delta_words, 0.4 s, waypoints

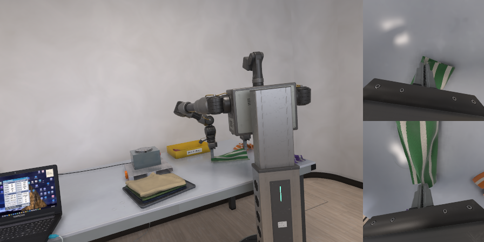R 457 464 1633, 0 100 0, 1 0 100, 2. L 192 500 1626, 0 100 0, 1 0 100, 3. Base. Camera 545, -1 12 99, 99 11 0

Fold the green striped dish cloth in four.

R right 2 down 14 away 13 tipaway 0 close 2 L right 2 down 11 away 8 tipaway 0 open 3 B500500500
